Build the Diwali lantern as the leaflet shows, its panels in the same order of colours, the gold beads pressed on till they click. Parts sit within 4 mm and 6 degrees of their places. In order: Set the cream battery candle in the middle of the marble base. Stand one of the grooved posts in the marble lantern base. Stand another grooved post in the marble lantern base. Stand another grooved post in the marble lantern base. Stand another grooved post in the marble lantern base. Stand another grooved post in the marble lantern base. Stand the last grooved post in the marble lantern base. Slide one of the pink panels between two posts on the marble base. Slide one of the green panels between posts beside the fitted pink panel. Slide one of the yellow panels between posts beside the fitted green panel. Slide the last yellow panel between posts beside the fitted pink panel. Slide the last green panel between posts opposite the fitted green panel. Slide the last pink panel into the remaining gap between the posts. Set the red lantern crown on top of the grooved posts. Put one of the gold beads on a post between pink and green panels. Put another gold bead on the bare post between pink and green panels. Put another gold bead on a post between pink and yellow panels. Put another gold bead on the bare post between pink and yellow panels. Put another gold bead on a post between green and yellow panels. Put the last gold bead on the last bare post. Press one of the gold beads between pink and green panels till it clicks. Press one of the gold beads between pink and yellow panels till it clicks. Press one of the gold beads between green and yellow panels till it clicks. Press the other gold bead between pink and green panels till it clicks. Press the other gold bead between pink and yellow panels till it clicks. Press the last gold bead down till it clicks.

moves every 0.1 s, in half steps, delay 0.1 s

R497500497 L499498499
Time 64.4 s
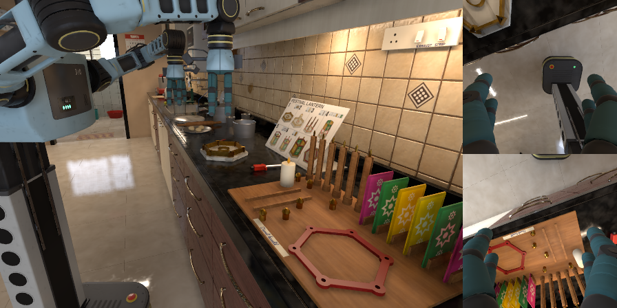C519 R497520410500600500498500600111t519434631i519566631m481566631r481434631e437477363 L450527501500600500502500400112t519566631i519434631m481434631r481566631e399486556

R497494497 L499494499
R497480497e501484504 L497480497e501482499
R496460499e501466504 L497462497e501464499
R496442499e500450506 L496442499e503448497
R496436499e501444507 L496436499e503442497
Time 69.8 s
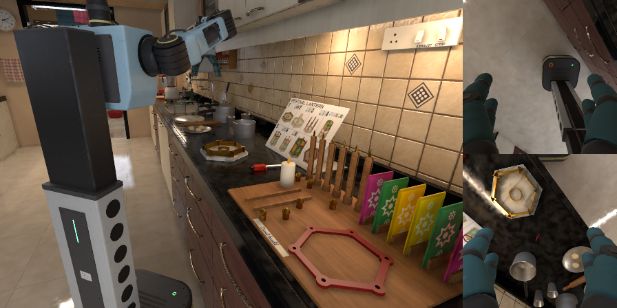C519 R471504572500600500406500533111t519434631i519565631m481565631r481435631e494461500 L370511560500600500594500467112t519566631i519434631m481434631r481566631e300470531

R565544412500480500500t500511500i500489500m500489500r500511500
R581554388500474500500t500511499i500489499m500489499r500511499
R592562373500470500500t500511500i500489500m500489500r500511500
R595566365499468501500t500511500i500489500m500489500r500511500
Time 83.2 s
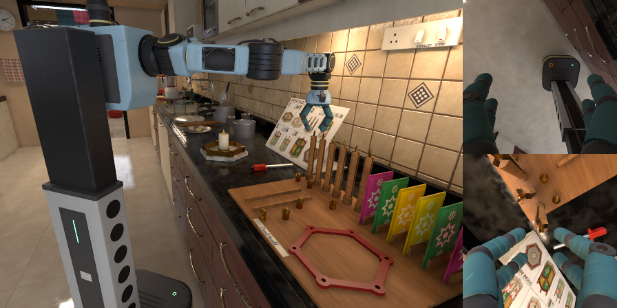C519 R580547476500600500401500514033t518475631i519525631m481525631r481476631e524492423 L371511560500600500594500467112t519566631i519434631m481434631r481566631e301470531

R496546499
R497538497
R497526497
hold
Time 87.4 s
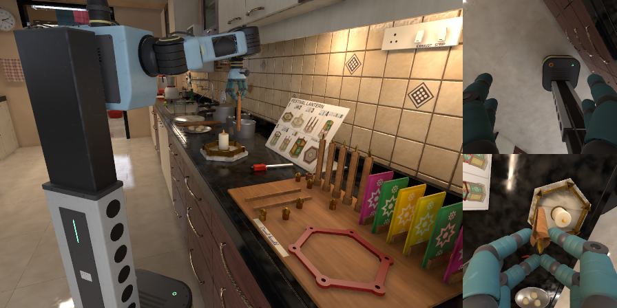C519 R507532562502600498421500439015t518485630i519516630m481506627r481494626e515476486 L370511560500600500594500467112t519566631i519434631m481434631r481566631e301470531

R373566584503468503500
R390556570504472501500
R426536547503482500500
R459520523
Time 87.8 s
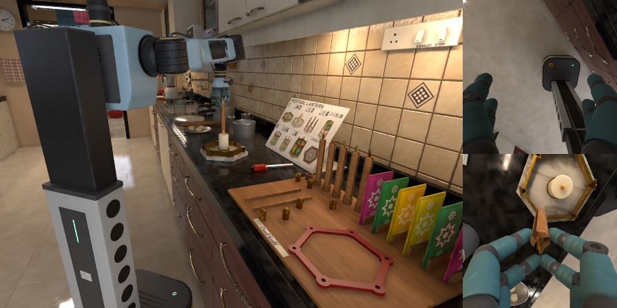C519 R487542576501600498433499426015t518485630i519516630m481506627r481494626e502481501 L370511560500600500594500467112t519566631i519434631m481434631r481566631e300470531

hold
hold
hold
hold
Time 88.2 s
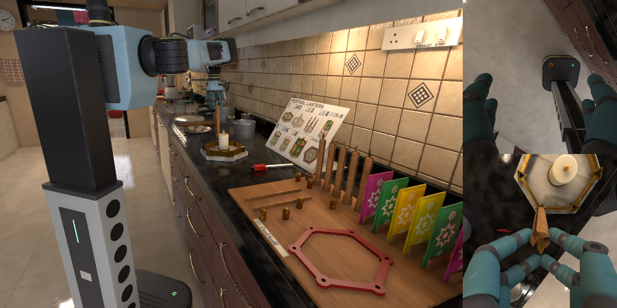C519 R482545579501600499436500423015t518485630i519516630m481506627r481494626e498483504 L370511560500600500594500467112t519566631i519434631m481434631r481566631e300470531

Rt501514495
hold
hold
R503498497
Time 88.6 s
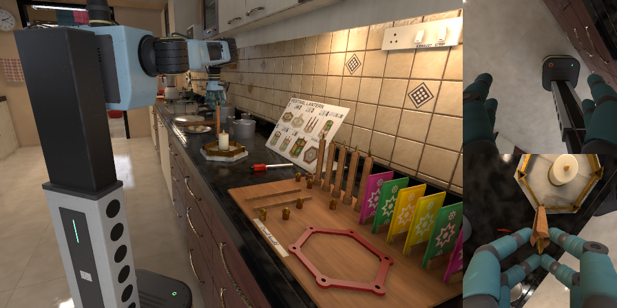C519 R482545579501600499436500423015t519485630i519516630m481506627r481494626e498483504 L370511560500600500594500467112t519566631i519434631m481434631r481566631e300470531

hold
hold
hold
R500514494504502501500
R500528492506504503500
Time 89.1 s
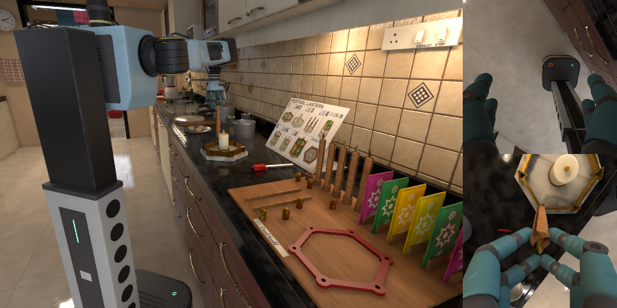C519 R482545579501600499436500423015t519485630i519516630m481506627r481494626e498483504 L370511560500600500594500467112t519566631i519434631m481434631r481566631e300470531

R500538492506504503500
R503540494
R501540496
R500536497
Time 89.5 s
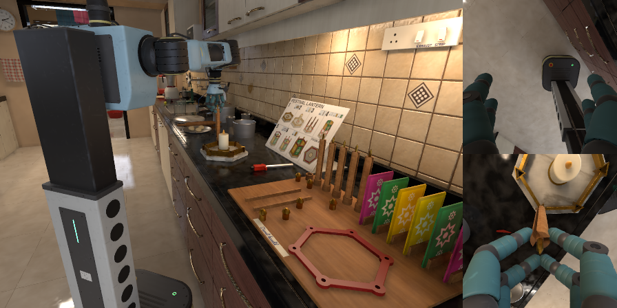C519 R482549579500600502434501424015t519485630i519516630m481506627r481494626e499485503 L370511560500600500594500467112t519566631i519434631m481434631r481566631e300470531

R500526497
hold
hold
hold
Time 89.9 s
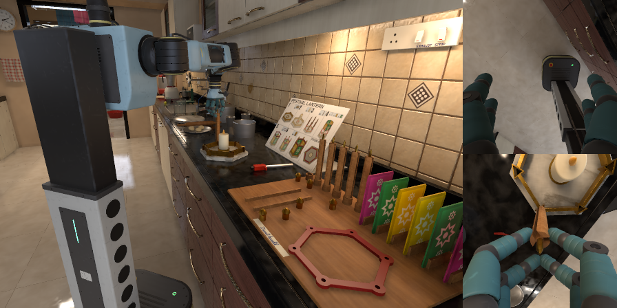C519 R482554579500600502434501425015t519485630i519516630m481506627r481494626e499487503 L370511560500600500594500467112t519566631i519434631m481434631r481566631e300470531

R500502497
hold
Rt500510497i501482493m500493497r500507497
Rt500503499i500494498m500498499r500502499
Rt500499500i500501500m500501500r500499500
Rt500497500i500503500m500503500r500497500
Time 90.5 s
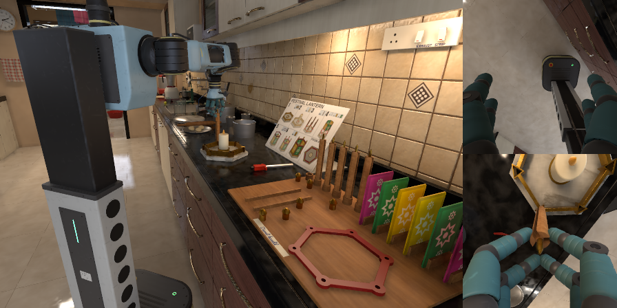C519 R482554579500600502434501425015t519484631i519516630m481506627r481494627e499487504 L370511560500600500594500467112t519566631i519434631m481434631r481566631e301470531

Rt500497500i500504500m500504500r500496500
Rm500503500r500497500
Ri500501500m500504501r500495501
Rt500499500m500507502r500493502
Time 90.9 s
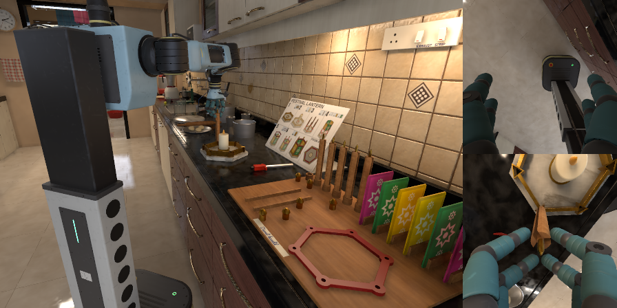C519 R482555579500600502434501425022t519481631i519520631m481509627r481491627e499487504 L370511560500600500594500467112t519566631i519434631m481434631r481566631e300470531

R500494497t500495500i500504500m500512503r500488503
R500476497m500511503r500489503
R501452496t500496500m500509502r500492502
R504418493r500495501e503458494
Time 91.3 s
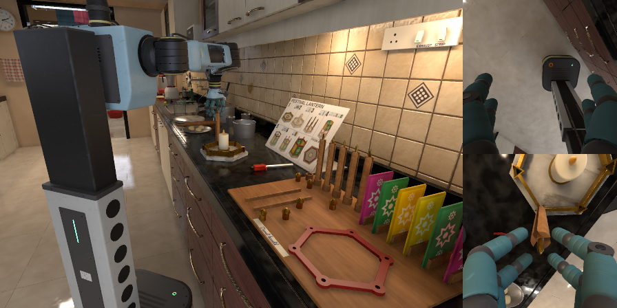C519 R482554579500600502434501425030t519477631i519523631m481520630r481480630e499487503 L370511560500600500594500467112t519566631i519434631m481434631r481566631e300470531

R512396483500502500500
R541404453500510500500
R572428419500520500500
R598456392499526501500
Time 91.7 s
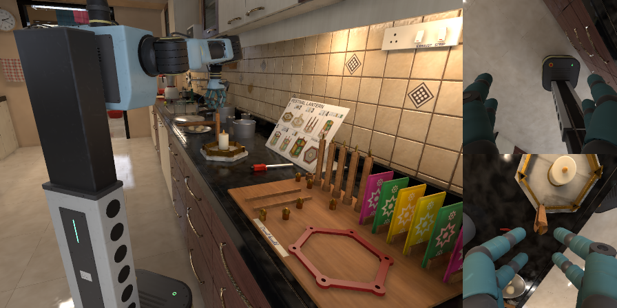C519 R483541577500600502433502425033t519475631i519525631m481524631r481476631e502480501 L370511560500600500594500467112t519566631i519434631m481434631r481566631e300470531

R611474376499530501500
R616482369499532501500
R614488368499532501500
R614490368497532500500
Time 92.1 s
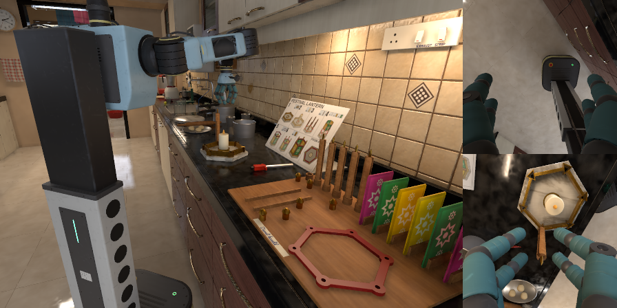C519 R497535563500600503425502434033t519475631i519525631m481525631r481476631e517476484 L370511560500600500594500467112t519566631i519434631m481434631r481566631e300470531

R614490368497532500500
R616494369497532500500
R616496369497532500500
R616502369497532500500
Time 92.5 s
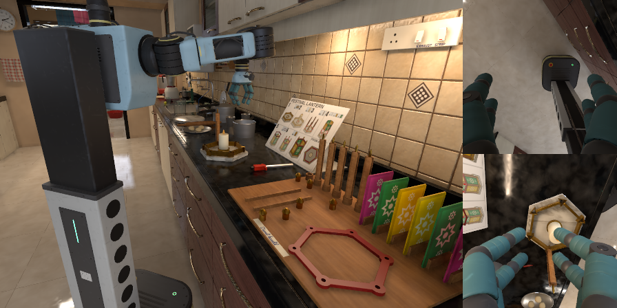C519 R516533541500600503414502450033t519475631i519525631m481525631r481476631e526479463 L370511560500600500594500467112t519566631i519434631m481434631r481566631e300470531

R614506368497534500500
R616510369497534500500
R614512368497534500500
R616516369497532500500
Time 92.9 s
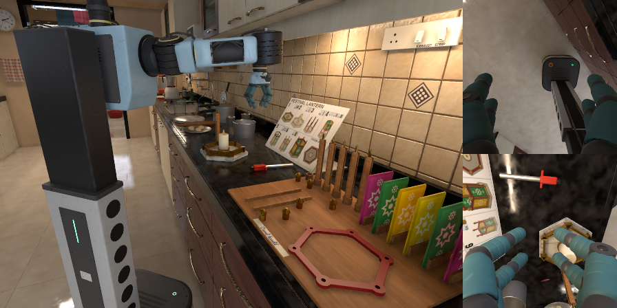C519 R532533524500600502407501463033t519475631i519525631m481525631r481476631e529484443 L371511560500600500594500467112t519566631i519434631m481434631r481566631e301470531

R616520369497532500500
R616524369497532500500
R614528368497532500500
R614528368499532499500e478526443
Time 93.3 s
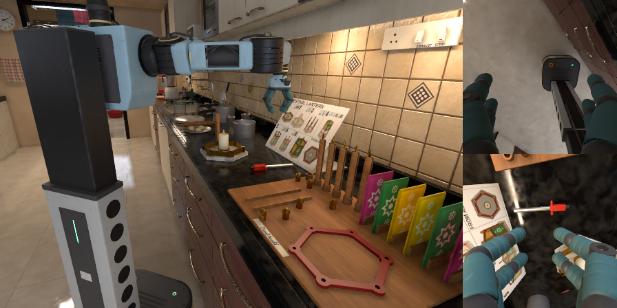C519 R552536502499600502402500482033t519475631i519525631m481525631r481476631e526489429 L371511560500600500594500467112t519566631i519434631m481434631r481566631e301470531

R613530369499532499500e481526454
R613530369497534497500
R610532372496532499500
R600530384496530499500
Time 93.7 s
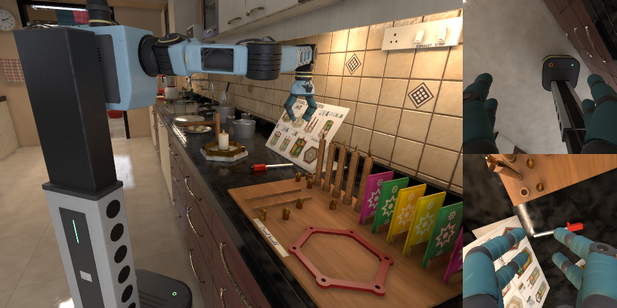C519 R570540482499600502400499499033t519475631i519525631m481525631r481476631e523492421 L371511560500600500594500467112t519566631i519434631m481434631r481566631e301470531

R585524401497524497500
R556516432497518497500
R530508460
R512502480
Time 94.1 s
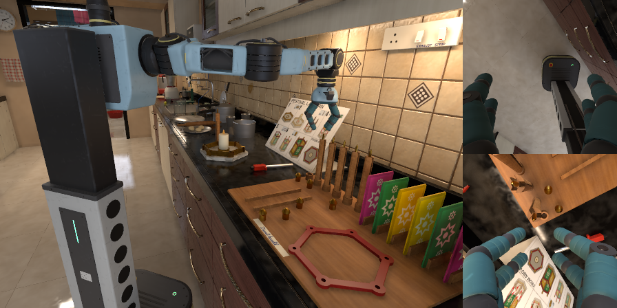C519 R583544468499600501401499511033t519475631i519525631m481525631r481476631e523493420 L371511560500600500594500467112t519566631i519434631m481434631r481566631e301470531

hold
hold
hold
hold
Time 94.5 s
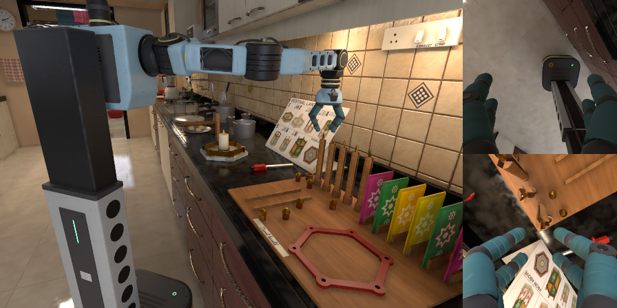C519 R585545465500600500401500515033t519475631i519525631m481525631r481476631e523492420 L371511560500600500594500467112t519566631i519434631m481434631r481566631e301470531

hold
R496498499
R494498500
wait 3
R493516498501496501500
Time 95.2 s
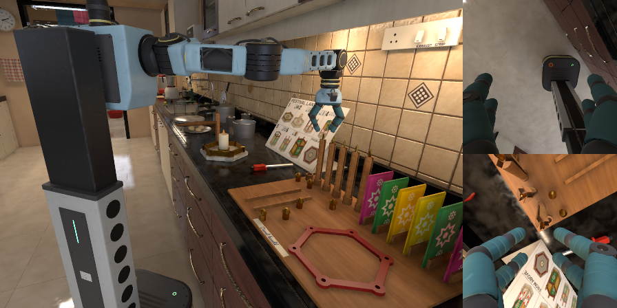C519 R585545465500600500401500515033t519475631i519525631m481525631r481476631e523493420 L371511560500600500594500467112t519566631i519434631m481434631r481566631e301469531

R490534498
R490548498501496499500
R492550497
R494546497501498499500
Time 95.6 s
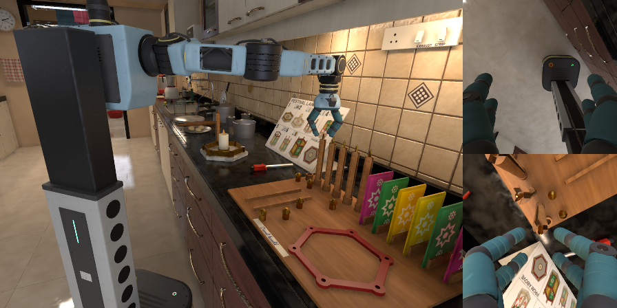C519 R584550465500600500401500513033t519475631i519525631m481525631r481476631e523493419 L371511560500600500594500467112t519566631i519434631m481434631r481566631e301469531

R496538499
R497526497
R497514500500500500500
hold
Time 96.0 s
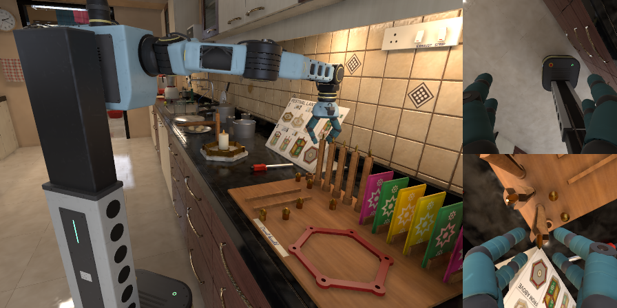C519 R584556465500600501401500512033t519475631i519525631m481525631r481476631e523493419 L371511560500600500594500467112t519566631i519434631m481434631r481566631e301469531

Rt500505500i500495500m500495500r500505500
Rt500511500i500489500m500489500r500511500
Rt500506500i500494500m500494500r500506500
Rt500504498i500493498m500493498r500507498
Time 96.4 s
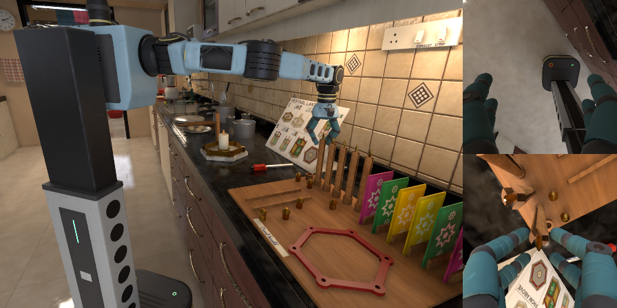C519 R584557465500600500401500512020t519482631i519519631m481518631r481482631e523493419 L371511560500600500594500467112t519566631i519434631m481434631r481566631e301469531

Rt500509497i500486495m500487495r500513495
Rt500514494i500479491m500480491r500520491
hold
R497496497t500514495i500479491m500489495r500511495
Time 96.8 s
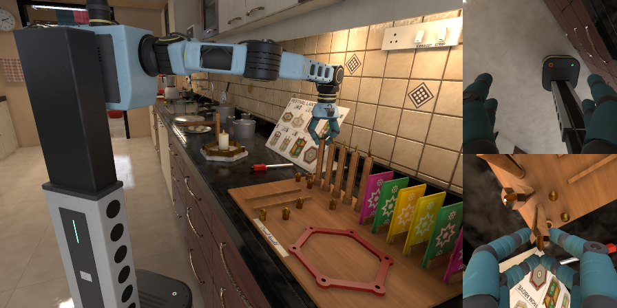C519 R584557465500600500401500512016t519484630i519516630m481506626r481494626e523493419 L371511560500600500594500467112t519566631i519434631m481434631r481566631e301469531

hold
hold
Ri500478491
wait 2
R497478500e501504501
R496456501e499506499
R486428508
